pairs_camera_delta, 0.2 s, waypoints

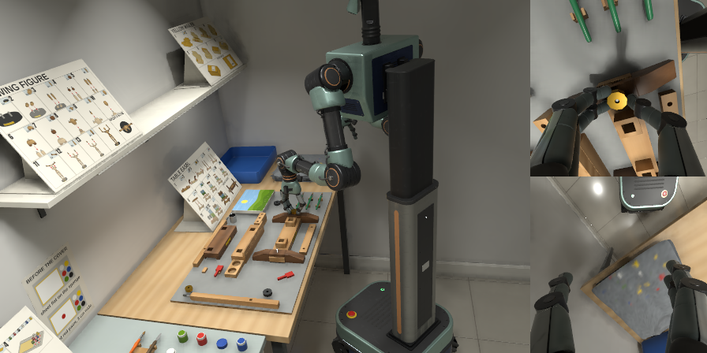R 405 -175 2187, 15 89 42, -77 38 -52, 126, tips 0 -75 146, 12 74 147, -12 74 147. L 124 143 1842, 15 89 43, 77 16 -61, 20, tips 0 19 145, 12 -18 146, -12 -18 146. Base. Camera 992, -15 -89 -42

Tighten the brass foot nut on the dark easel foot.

R: position x=+0 y=+0 z=+0 rotation rx=+0.1 ry=+0.0 rz=+0.1 | L: position x=-1 y=+0 z=+0 rotation rx=+4.3 ry=+24.8 rz=+12.2 grip=-16 thumb thumb_x=+0 thumb_y=-9 thumb_z=-3 index index_x=+0 index_y=+7 index_z=-2 middle middle_x=+0 middle_y=+6 middle_z=-2 | base forward=+0 left=+0 turn_left=+0.0
